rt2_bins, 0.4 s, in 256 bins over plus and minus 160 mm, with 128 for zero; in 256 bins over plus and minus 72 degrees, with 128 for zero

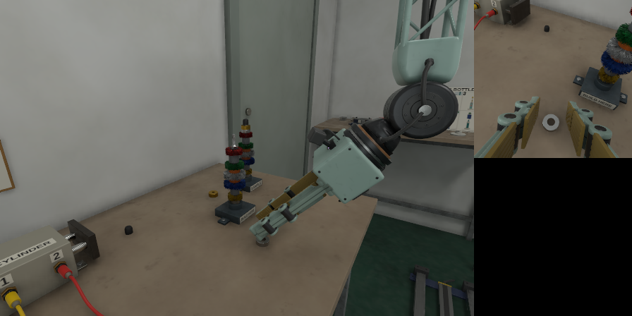R 497 -369 57, 67 22 -71, 32 -95 0, 46. Camera 266 48 351, 56 -77 -30, -81 -58 -2

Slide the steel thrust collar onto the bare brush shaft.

0 128 128 109 128 128 128 246
